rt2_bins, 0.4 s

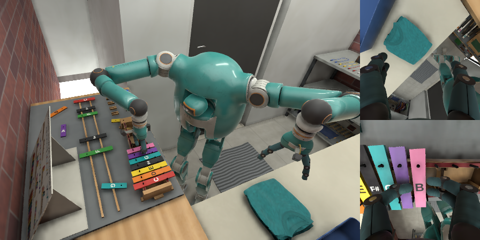R 393 -163 891, 2 0 -100, -61 -80 -2, 26, tips 0 -23 130, 12 20 131, -12 20 131. L 339 402 1080, 0 0 -100, 0 -100 0, 126, tips 0 75 145, 12 -74 147, -12 -74 147. Base. Camera 929 256 1646, -70 -31 -65, -46 89 8

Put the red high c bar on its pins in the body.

0 128 127 136 128 128 128 200 128 128 128 128 128 128 128 128 128 128 128 128 128 128 128 0 128 128 128 128 128 128 128 128 128 128 128 128
